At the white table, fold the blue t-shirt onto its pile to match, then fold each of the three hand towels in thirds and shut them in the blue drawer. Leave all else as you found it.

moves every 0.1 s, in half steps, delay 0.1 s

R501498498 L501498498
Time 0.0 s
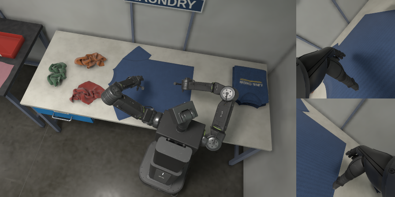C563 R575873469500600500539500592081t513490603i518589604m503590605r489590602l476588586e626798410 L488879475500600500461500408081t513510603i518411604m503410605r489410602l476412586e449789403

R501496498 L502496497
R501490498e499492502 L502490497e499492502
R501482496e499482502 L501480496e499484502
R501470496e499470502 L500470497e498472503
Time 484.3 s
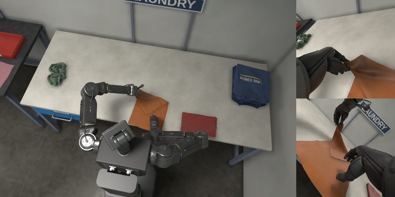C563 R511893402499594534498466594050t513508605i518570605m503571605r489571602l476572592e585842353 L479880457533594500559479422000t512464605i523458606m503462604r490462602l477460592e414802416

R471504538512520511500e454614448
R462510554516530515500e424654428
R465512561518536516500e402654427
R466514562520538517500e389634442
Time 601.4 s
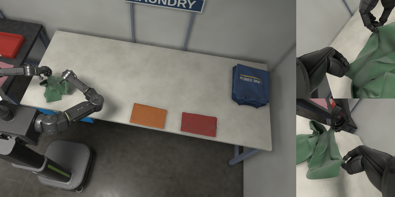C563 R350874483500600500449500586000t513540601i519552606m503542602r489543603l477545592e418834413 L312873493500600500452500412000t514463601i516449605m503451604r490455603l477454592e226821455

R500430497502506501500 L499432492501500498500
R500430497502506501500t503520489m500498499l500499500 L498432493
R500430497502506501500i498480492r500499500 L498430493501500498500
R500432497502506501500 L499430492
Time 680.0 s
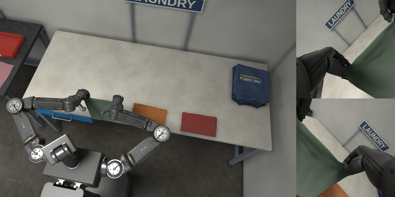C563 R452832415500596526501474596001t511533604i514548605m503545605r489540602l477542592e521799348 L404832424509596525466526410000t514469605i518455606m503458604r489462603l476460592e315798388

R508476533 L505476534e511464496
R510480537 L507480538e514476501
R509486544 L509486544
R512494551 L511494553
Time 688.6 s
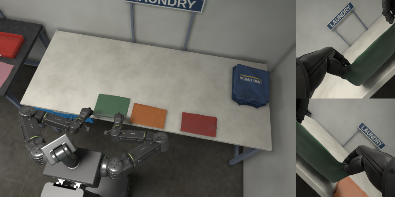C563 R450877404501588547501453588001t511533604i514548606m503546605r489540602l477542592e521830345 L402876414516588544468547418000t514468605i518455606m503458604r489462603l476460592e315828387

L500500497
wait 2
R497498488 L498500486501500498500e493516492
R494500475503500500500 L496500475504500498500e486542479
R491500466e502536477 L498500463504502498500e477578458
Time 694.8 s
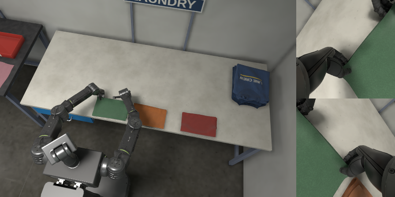C563 R459906451500594466501534594016t512525605i518554606m503554605r489553602l476554592e479838373 L411906458488594468467466412013t512473604i518448605m503447605r489449602l476447592e360841395

R500488510t500494500i500506500m500506500r500507500l500508500 L504486511t500507500i500494500m500494500r500492500l500493500
R500486513t500499500i500501500m500502500r500502500l500502500 L503486512t500503500i500498500m500498499r500496500l501496500
R502482514t500494500i500506500m500506500r500507500l500507500 L503484512t500508500i500493500m500493500r500492500l501492500
R501480516t500498500i500501500m500501500r500502500l501501500 L504480515t500503500i500497500m500498500r500498500l501497500
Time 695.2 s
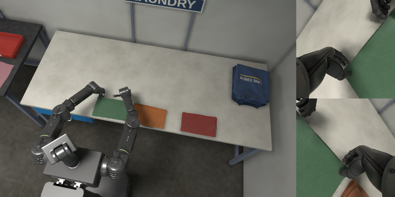C563 R459905453499594466501534594024t512521605i518558606m503558605r489558602l476560592e477837374 L412904461488594468467466412023t512478604i518443605m503443605r489443602l477441592e363839396

R504476515t500493500i500506500m500506500r500506500l501506500 L504476515t500507500i500493500m500494500r500493500l500493500
R502472514t500489500i500510500m500510500r500510500l500510500 L505472514t500510500i500490500m500490500r500490500l500491500
R501476508i500510500m500510500 L503478510t500510500i500490500m500490500r500490500
Ll500495499
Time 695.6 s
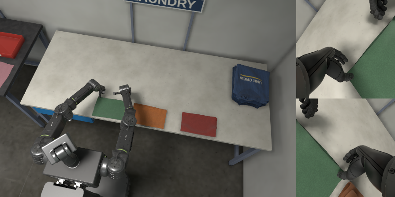C563 R459901456499594466501534594042t512512605i518567606m503567605r489568602l477570592e471835376 L412901464488594468467466412042t512488604i518433605m503433605r489433602l477431592e367837396

Ll500497500
Ll500498500
hold
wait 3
L499498492
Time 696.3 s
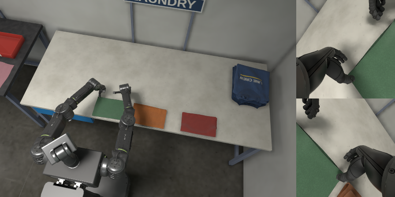C563 R459900457500594466501534594050t512508605i518570606m503571605r489571602l477572592e469834377 L413900465488594468467466412050t512492604i518429605m503429605r489429602l477427592e369836396

hold
hold
L496496495
L496496495
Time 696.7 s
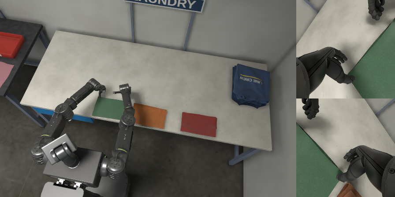C563 R459900457500594466501534594050t512508605i518570606m503571605r489571602l477572592e469834377 L413900464488594468467466412050t512492604i518429605m503429605r489429602l477427592e368836396

hold
hold
R500472490508500499500 L495474496510500497500
R502448484517500500500r500501500l500501500e602490477 L492450497516500495500e432490511
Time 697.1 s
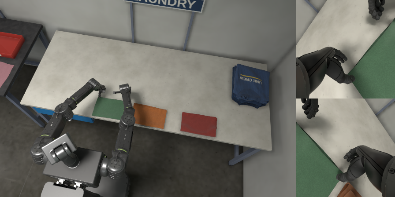C563 R459900457500594466501534594050t512508605i518570606m503571605r489571602l477572592e469834377 L412900464488594468467466412050t512492604i518429605m503429605r489429602l477427592e368836396

R506438469526500499500t500499500i500502500m500502500r500502500l500502500 L483442490527500490500
R508448449530500500500i500501500m500501500r500501500l500501500 L474456478536498489500
R511460436533500500500t500498500i500503500m500502500r500502500l501501500 L465472466541496486500
R510466430534500501500i500501500r500501500 L463482462544494485500
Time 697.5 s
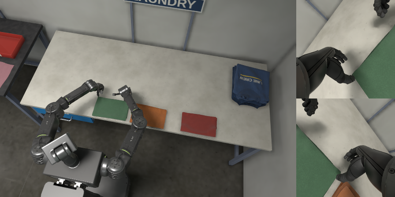C563 R460892453501598480502520598052t512507605i518572606m503572605r489572602l476574592e488832372 L410892464492598483466482408050t512492604i518429605m503429605r489429602l477427592e353835397

R511468428533500502500t500497500i500503500m500503500r500503500l500502499 L462486461545494483500
R513468430533500502500t500498500i500501500m500502500r500502500 L463488462546494485500
R513470430533500502500t500497500i500503500m500503500r500503500l500503499 L462488464546494485500
R513470432534500501500i500502500 L464488465546494485500
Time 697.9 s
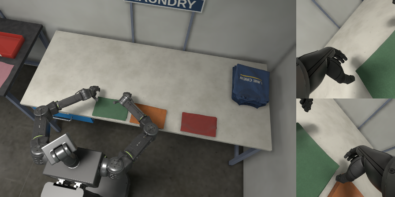C563 R462887443501600499502501600057t512505605i518574606m503574605r489575602l477574592e506833361 L404890459500600509469508405050t512492604i518429605m503429605r489429602l477427592e335839393

R511470431534500501500t500497500i500503500m500503500r500503500l500505498 L464490465546494485500e432528457
R513470432536498499500r500502500l500502499 L464490465546496485500
R513470432536498499500t500497500i500503500m500503500r500503500l500503499 L462490467548496486500
R513470432534500498500l499503499 L462490467548494486500
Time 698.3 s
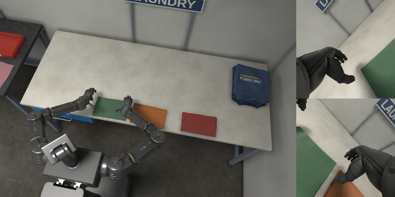C563 R465882433501598518502482598063t512502605i518577606m503577605r489578602l478577591e516834350 L399888454507594534473534410050t512492604i518429605m503429605r489429602l477427592e323843386

R513470432533500500500t500497500i500503500m500503500r500503500l499504498e541504431 L462490467548494486500
R513470432534500501500e537504430 L462492467548494486500
R512472434534500501500t500497500i500502500m500502500r500502500l500503499e533506430 L464492468548494486500
R512472434536500499500m500502500r500502500e531504428 L464492468548494486500
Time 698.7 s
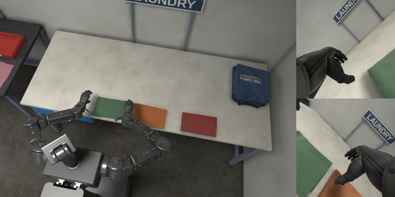C563 R467878423501593536502464593070t512498605i518581606m503581605r489581602l477579590e523835339 L393886450512581557479558421050t512492604i518429605m503429605r489429602l477427592e315849378

R512472434536500499500t500498500i500502500m500502500r500502500l500504498 L464492468548494486500
R513472435536500499500 L463494470548494486500
R509478447528500499500 L471496476538496489500
L482498484
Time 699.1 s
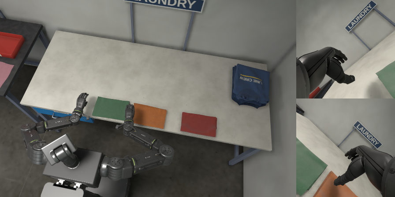C563 R469873413501584555502445584074t512496605i518583606m503583605r489583602l478581589e529836325 L387884445515561578488579440050t512492604i518429605m503429605r489429602l477427592e310855368

Rl499503499
R501498496
hold
hold
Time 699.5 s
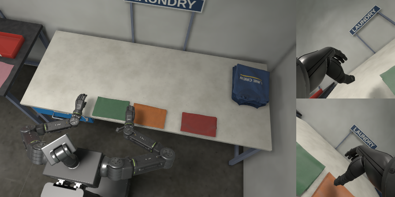C563 R470872411501582558501442582074t512496605i518583606m503583605r489583602l477583588e529836323 L386884445516557580489582444050t512492604i518429605m503429605r489429602l477427592e310856367

hold
hold
L500500500
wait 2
L500498500
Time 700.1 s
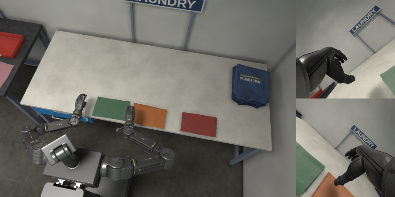C563 R470872411501582558501442582074t512496605i518583606m503583605r489583602l477583588e529836323 L386884445516557580489582444050t512492604i518429605m503429605r489429602l477427592e310856367

hold
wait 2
B499501500
B495506500
B487513500
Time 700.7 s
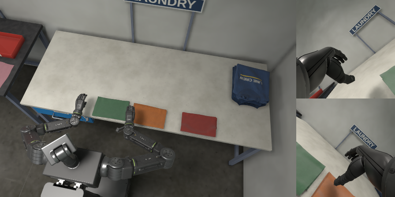C563 R469872411501582558502442582074t512496605i518583606m503583605r489583602l477583588e529836323 L386884445516557580489582444050t512492604i518429605m503429605r489429602l477427592e310856367

B479522500
B471530500
B464538500
B459543500
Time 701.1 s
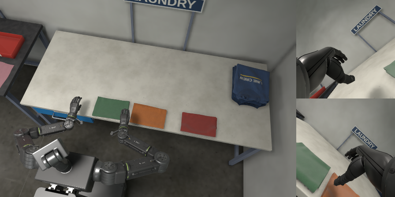C563 R458872404501582558502442582074t512496605i518583606m503583605r489583602l477583588e520836317 L374884437515557580489582444050t512492604i518429605m503429605r489429602l477427592e300856361

B456547500
B454548501
B452549501
B453548500
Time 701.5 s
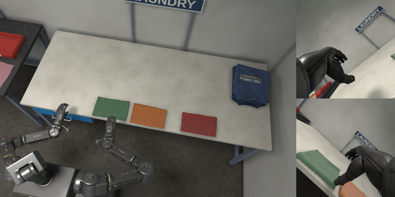C563 R435872389501582558501442582074t512496605i518583606m503583605r489583602l477583588e498836303 L351884423515557581489582444050t512492604i518429605m503429605r489429602l477427592e278856347

B456546500
B460542500
B466536500
B473529500
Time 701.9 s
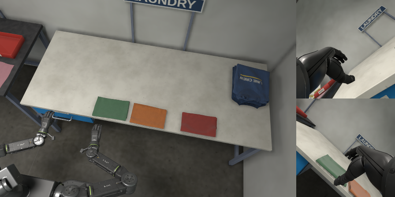C563 R413872375501582558501442582074t512496605i518583606m503583605r489583602l477583588e475836288 L329884409516557581489582444050t512492604i518429605m503429605r489429602l477427592e256856332

B480521501
B488513500
hold
hold
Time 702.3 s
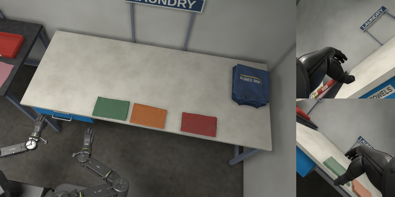C563 R404872369502582558501442582074t512496605i518583606m503583605r489583602l477583588e464836281 L320884403516557581489582444050t512492604i518429605m503429605r489429602l477427592e245856325

hold
hold
hold
hold
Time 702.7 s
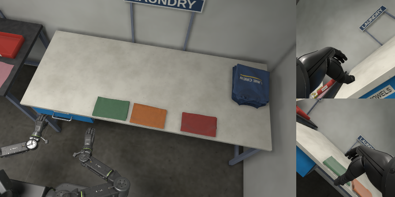C563 R405872370501582558501442582074t512496605i518583606m503583605r489583602l477583588e464836281 L321884404515557580489582444050t512492604i518429605m503429605r489429602l477427592e245856325

hold
hold
hold
R500504497 L500504497
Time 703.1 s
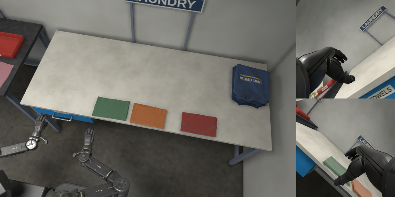C563 R404872370501582558501442582074t512496605i518583606m503583605r489583602l477583588e464836281 L321884403516557580489582444050t512492604i518429605m503429605r489429602l477427592e245856325

R500512497e500516500 L500512497e500514500
R500528497e499530502 L500528497e500530500
R498544499e499546502 L498544499e502546501
R498558499e499554502 L498556499e503554500
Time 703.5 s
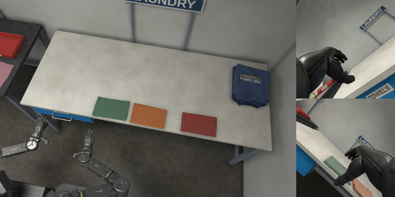C563 R404875370501582558501442582074t512496605i518583606m503583605r489583602l477583588e464838281 L321887403516557580489582444050t512492604i518429605m503429605r489429602l477427592e245858325

R498564499e497558500 L498564499e503558500
R500560497e499558502 L500560497e503558500
R500556497e500558500 L500558497e502558501
R500558497e500560500 L500558497e502560501
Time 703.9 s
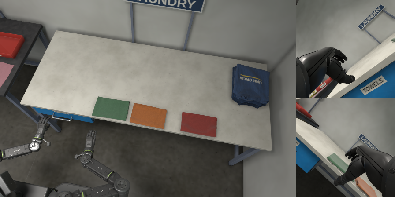C563 R404885370501582558501442582074t512496605i518583606m503583605r489583602l477583588e464846281 L321897403516557581489582444050t512492604i518429605m503429605r489429602l477427592e245867325

R500558497e500560500 L498558499e502560501
R498558499e499560502 L498558499e502560501
R498556499e499558502 L500556500e502558501
R498556499e499558502 L500556497e502558501
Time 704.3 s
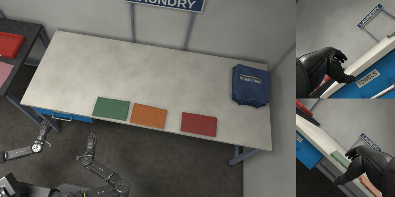C563 R404895370501582558501442582074t512496605i518583606m503583605r489583602l477583588e464858281 L321907403515557581489582444050t512492604i518429605m503429605r489429602l477427592e245878325

R500554497e500556500 L500554497e502558501
R500556497e500558500 L500556497e500558500
R500554497e500556500 L498554499e500558500
R500554500e499556502 L500554500e502558501
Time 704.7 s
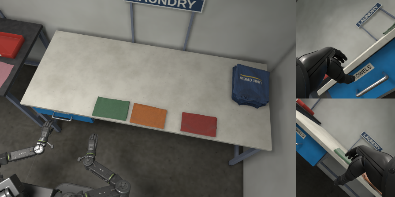C563 R404904369501582558501442582074t512496605i518583606m503583605r489583602l477583588e464867281 L321916403516557581489582444050t512492604i518429605m503429605r489429602l477427592e245888325

R500554500e499556502 L500554500e502556501
R500552500e500554500 L501550498e502554501
R500542497e502550501 L500542497e498548503
R500528497e502536501 L500526497e498536503
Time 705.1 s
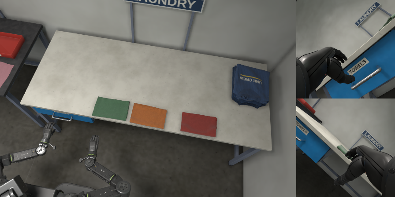C563 R404912370501582558501442582074t512496605i518583606m503583605r489583602l477583588e464874281 L321924403516557580489582444050t512492604i518429605m503429605r489429602l477427592e245894325

hold
hold
hold
hold
L504520521t500499500i500501500m500501500r500501500l500501500
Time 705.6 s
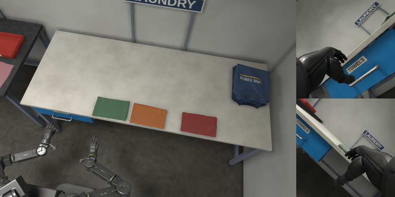C563 R404914370501582558501442582074t512496605i518583606m503583605r489583602l477583588e464878281 L321926403515557581489582444050t512492604i518429605m503429605r489429602l477427592e245899325

L511536543t500498500i500502500m500502500r500502500l500502500
L516552559t501494500i500504500m500501500
L518556566t500498500i500502500m500502500r500502500
L518556566t500494500i500503500m500502500l500501500
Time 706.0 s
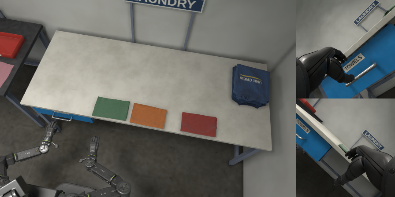C563 R404914370501582558501442582074t512496605i518583606m503583605r489583602l477583588e464878281 L322932410516557581489582444045t513489604i518432605m503431605r489431602l477429592e249901327

L517554565t500500501i500501500
L513546552t500501500l500501500
L511534543t500501500m500501500r500501500l500501500
L508526533e537504518
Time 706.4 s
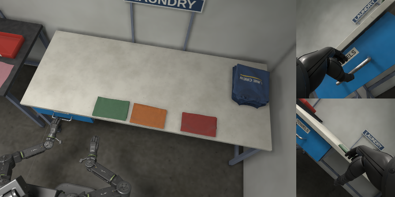C563 R404914370501582558501442582074t512496605i518583606m503583605r489583602l477583588e464878281 L325940420516557581489582444042t512488605i518433605m503432605r489432602l477430592e258905331

L507522530r500502500l500501500e534500518
L506522529m500501500
L506520529m500500501
L504520528t500495499i500502500m500501500l500501500
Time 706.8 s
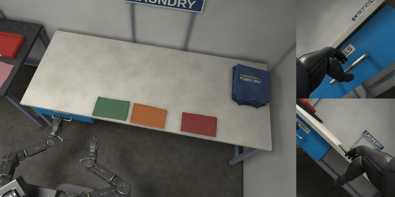C563 R404914370501582558501442582074t512496605i518583606m503583605r489583602l477583588e464878281 L326944425516557581489582444042t512488605i518433605m503433605r489434602l477432592e264905333

L505518526t500499500i500500501
L503514520i500501500
hold
hold
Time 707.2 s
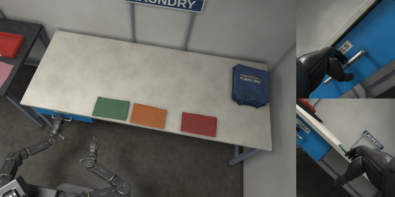C563 R404914370501582558501442582074t512496605i518583606m503583605r489583602l477583588e464878281 L327947429516557581489582444040t512487604i518434605m503434605r489434602l477432592e269906335

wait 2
Lt500497500i500502500m500503500r500503500l500501500
Lt500495500i500505500m500505500r500505500l500503500
R498498499 Lt500499500i500500501m500501500l500505500
Lt501490498i500505499m500502499
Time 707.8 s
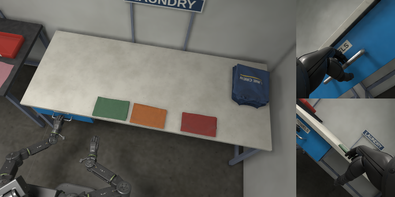C563 R404914370501582558501442582074t512496605i518583606m503583605r489583602l477583588e464878281 L327948430516557581489582444035t512484605i518437605m503437605r489436602l477434592e270906335

Lt500498500i500502500m500502500l500500499
Lt501491499i500506499m500503500l500500499
Lt500501501i500501501m500501501r500502500l500502500
Lt500498500i500504500m500504500r500505500l500506500
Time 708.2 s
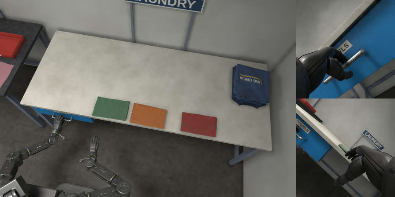C563 R404914370501582558501442582074t512496605i518583606m503583605r489583602l477583588e464878281 L327948430516557581489582444026t513479604i518441605m503439605r489439602l477437591e270906335

Li500500501m500501500
Lt501487497i500507499m500504499l500503500
Lt499500500i500501500m500502500
Lt500494499i500505499m500503500
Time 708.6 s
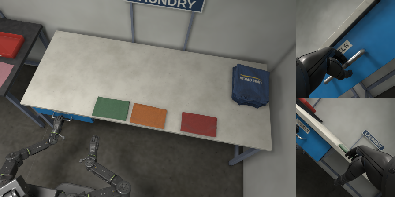C563 R404914370501582558501442582074t512496605i518583606m503583605r489583602l477583588e464878281 L327948430516557581489582444019t513474604i518444606m503442605r489443602l477442591e270906335

Lt501488496i500509497m500505499r500506500l500506500
Lt500499501i500504500m500504500r500505500l500505500
Lt499502502i500501501m500504500r500505500l500505500
Lt499508502i500495502m500503501r500505500l500505500
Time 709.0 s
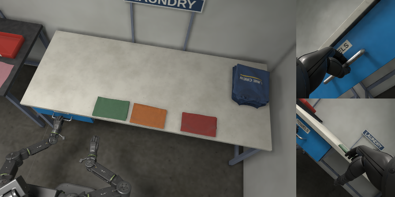C563 R404914370501582558501442582074t512496605i518583606m503583605r489583602l477583588e464878281 L327948430516557580489582444005t514467602i518452604m503447604r489448602l477446592e270906335

Lm500504501r500505500
Li500497500m500505500r500506500l500499500
Lm500506500r500506500
Lm500506500r500501500
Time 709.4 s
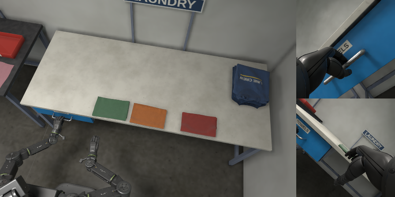C563 R404914370501582558501442582074t512496605i518583606m503583605r489583602l477583588e464878281 L327947430516557581489582444012t512474604i518447606m503452606r489453603l476449592e270906335

Lt500498500i500501500m500501500r501502499l500501500
L500498497t502484495i500509498m500503498r501503498
Lt503471488i499516495m500506496r501505498l500502500
Lt504468483i499518492m501509495r501506497l501503499
